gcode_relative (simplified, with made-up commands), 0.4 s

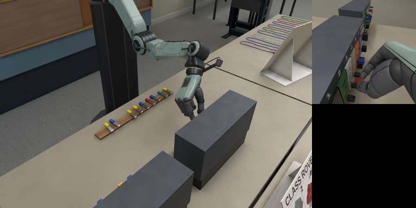R 762 328 123, 41 30 -86, 56 -83 -3, 0, tips 18 43 148, 21 70 150, 8 55 76, -14 51 67. Base. Camera 1485 90 754, -79 8 -60, 11 99 0

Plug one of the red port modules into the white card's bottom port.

G91 G1 X8.7 Y6.2 Z-0.3
